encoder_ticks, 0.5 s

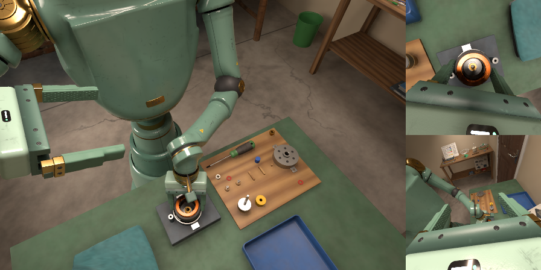R joints 67 51 -33 107 -81 91 -62, 415 -147 535, -3 91 -41, 100 2 -3, 110. L joints 33 2 -56 87 48 -101 -122, 435 -41 86, 30 -16 -94, -50 -86 -1, 80. Torso joints 436. Base. Camera 683 -125 820, -50 27 -82, 48 88 0
2806,2631,1673,3260,1126,3088,1342,110,2420,2073,1406,3033,2590,902,661,80,436,0,0,2048

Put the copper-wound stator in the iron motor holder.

2806,2631,1674,3261,1127,3088,1342,110,2418,2074,1396,3016,2576,930,652,69,436,0,0,2048
